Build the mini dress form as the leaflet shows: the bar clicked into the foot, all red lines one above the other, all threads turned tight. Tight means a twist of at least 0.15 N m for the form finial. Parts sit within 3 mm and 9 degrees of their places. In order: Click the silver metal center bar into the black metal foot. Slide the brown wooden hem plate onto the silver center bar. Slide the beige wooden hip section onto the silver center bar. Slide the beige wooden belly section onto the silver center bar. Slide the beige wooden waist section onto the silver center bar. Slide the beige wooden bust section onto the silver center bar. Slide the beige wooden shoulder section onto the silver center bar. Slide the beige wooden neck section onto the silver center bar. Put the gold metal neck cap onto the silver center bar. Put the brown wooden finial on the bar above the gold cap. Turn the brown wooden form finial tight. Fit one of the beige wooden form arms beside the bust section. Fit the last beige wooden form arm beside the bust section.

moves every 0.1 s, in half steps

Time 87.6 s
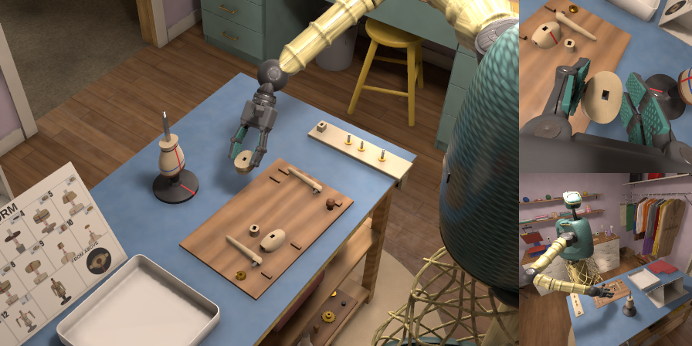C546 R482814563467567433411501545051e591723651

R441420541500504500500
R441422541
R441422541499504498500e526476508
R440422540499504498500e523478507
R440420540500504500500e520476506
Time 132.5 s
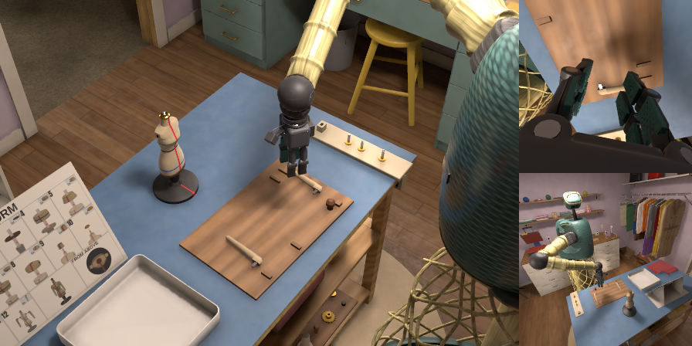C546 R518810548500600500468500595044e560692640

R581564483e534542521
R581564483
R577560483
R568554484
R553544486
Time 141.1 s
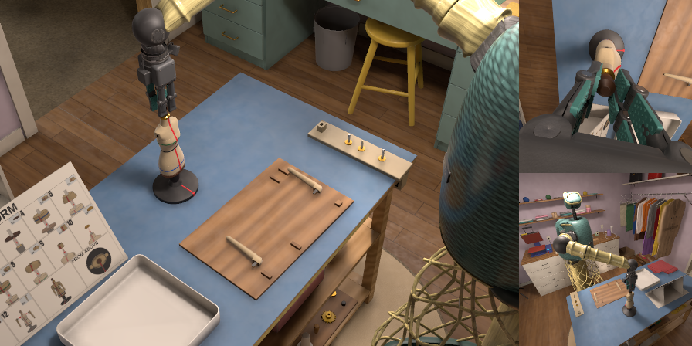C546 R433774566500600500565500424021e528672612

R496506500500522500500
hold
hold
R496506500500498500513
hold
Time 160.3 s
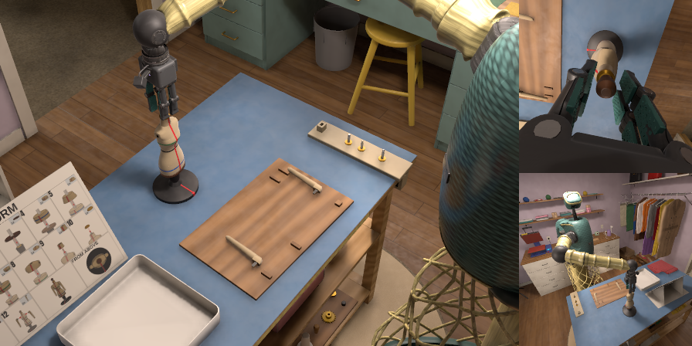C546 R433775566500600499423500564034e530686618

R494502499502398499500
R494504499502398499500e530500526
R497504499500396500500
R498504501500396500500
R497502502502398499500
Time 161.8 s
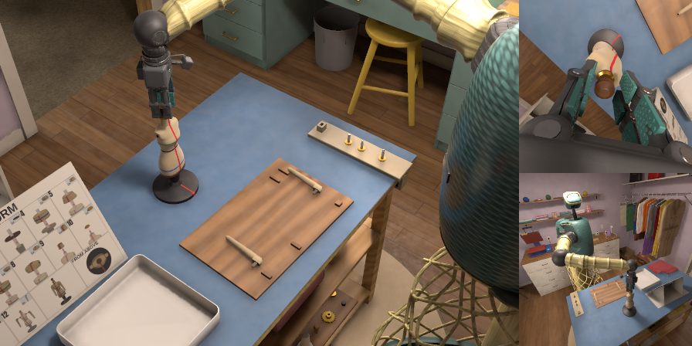C546 R433775566500600500494500400034e531692620

R494504499500502500482
R494504499
hold
hold
R497502499499502498500
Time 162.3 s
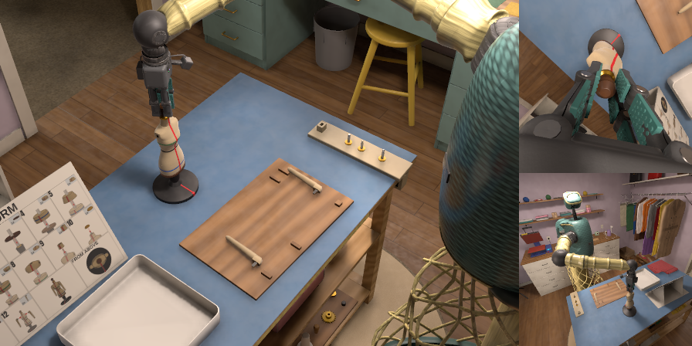C546 R433775566500600500493500400021e531692620

R497506499499516498494
R496508498500536500500
R497508499500564500500
R497508499500588500500
R497508499499600498500
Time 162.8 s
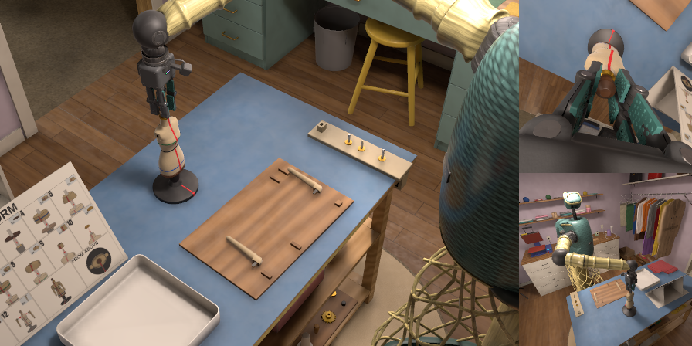C546 R433775566500600501450500413021e530691620

R497508499497604499500
R497508499498604501500
R497508499498604501500e531482523
R497508499498604501500e527482521
R497508499497604499500e530478522
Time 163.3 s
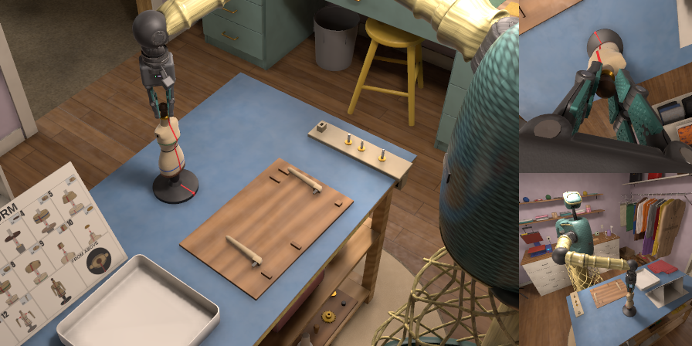C546 R433775566500600500400500491021e530689619

R497508499497604499500e530478522
R497508499500604500500e529476520
R497508499500604500500e529476520
R497508499498604501500
R497508499498604501500
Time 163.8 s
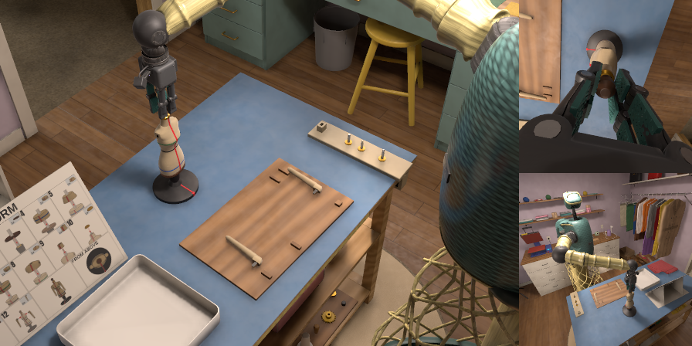C546 R433775566500600500436500577021e530686618

R497506499499604498500
R496506498499604498500
R497506499497604499500
R497506499498604501500
R497506499498604501500
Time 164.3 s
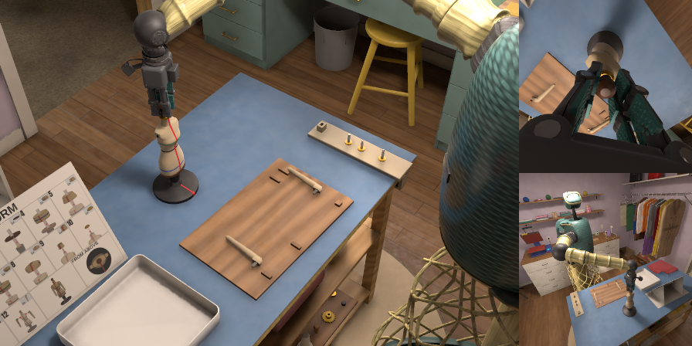C546 R433775566500600500527500596021e529683617

R497506499497604499500e528474518
R496506498497604499500
R496506498498604501500
R497506499500602500500
R497506499498602501500
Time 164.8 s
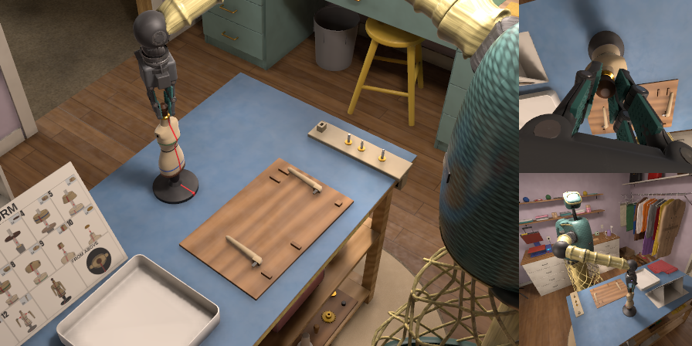C546 R433775566500600500595500532021e529679615

R496506498498604501500e529470517
R496506498497604499500
R497506499497602499500
R497504499498602501500
R496504498500596500500
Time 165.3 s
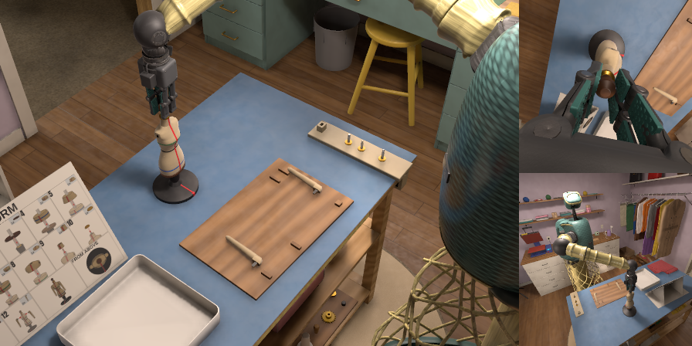C546 R433775566499600500581501441021e528674613

R494504499500560500500
R497504499500522500500
R497504499
hold
hold
R497504499500500500513
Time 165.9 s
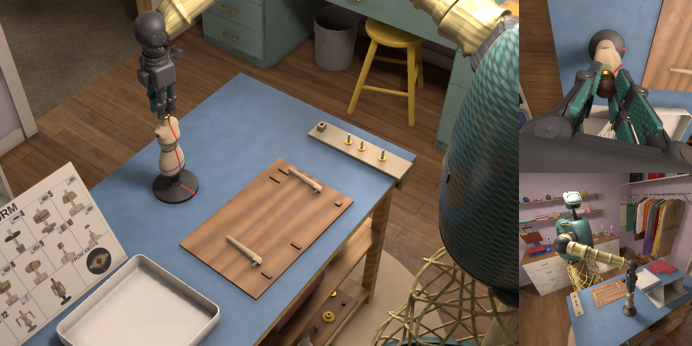C546 R433775566500600501562501421021e528673611

hold
hold
hold
R494502501499496498500
R494502501499482498500
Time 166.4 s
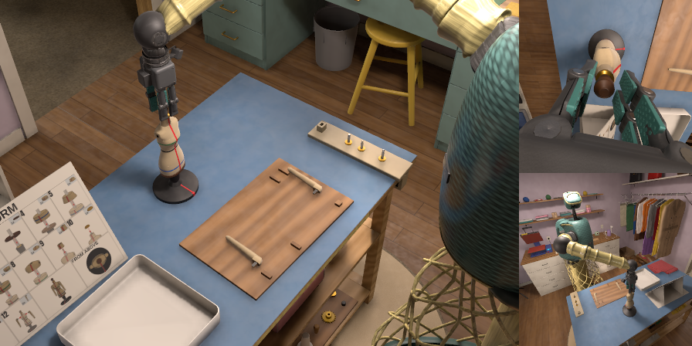C546 R433775566500600500562500422034e528673612

R496500500500464500500
R497500499501436502500
R497502499502412499500
R496504500502400499500
R494504501502398499500
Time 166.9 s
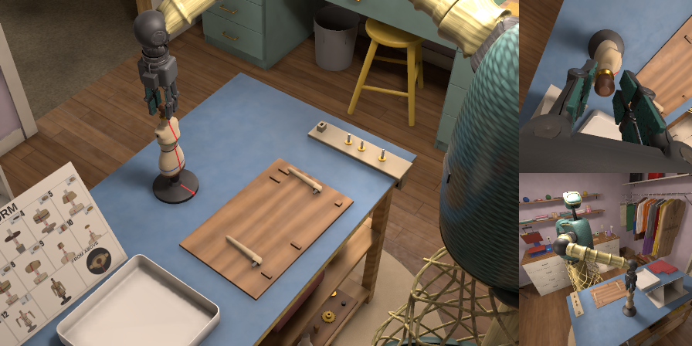C546 R433775566500600500597500475034e528676613

R496504500502398499500
R496502500500398500500
R496502500500396500500
R496504500502396499500e534502533
R497506499502398499500
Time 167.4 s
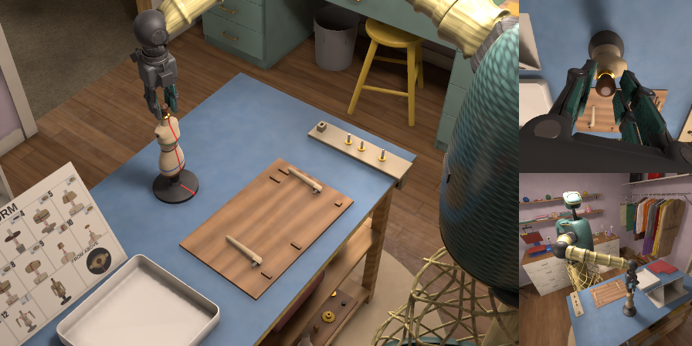C546 R433775566500600500576500565034e529680616

R496504500500398500500
R497504499500398500500
R498504501502398499500
R496504500502396499500
R494504501500398500500
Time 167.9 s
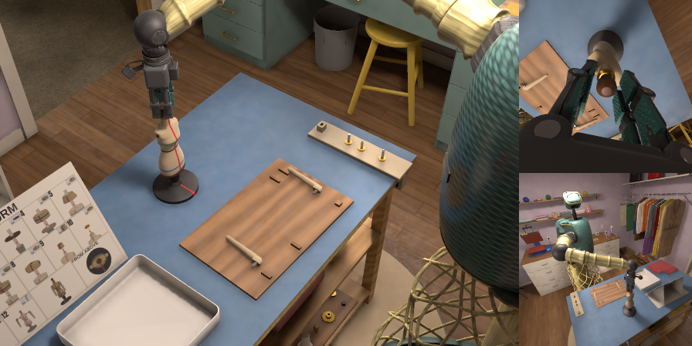C546 R433775566500600500489500599034e530684617

R496504500500398500500
R497502499502398499500e531500528
R497504499502396499500
R496504500500396500500
R496504500500398500500
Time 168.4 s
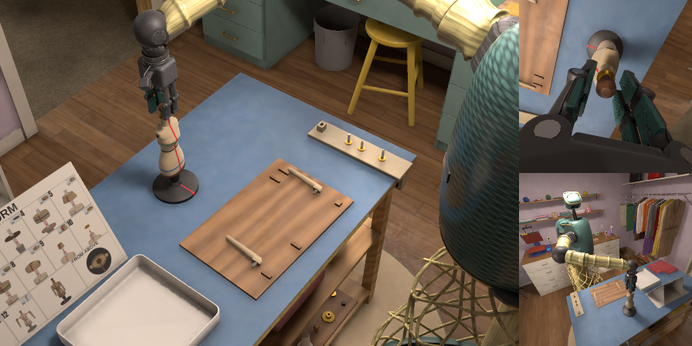C546 R433775566500600500412500548034e530687619

R497504499502398499500
R497504499502398499500
R494504499502398499500
R496504500502398499500
R496502500500398500500e531502528
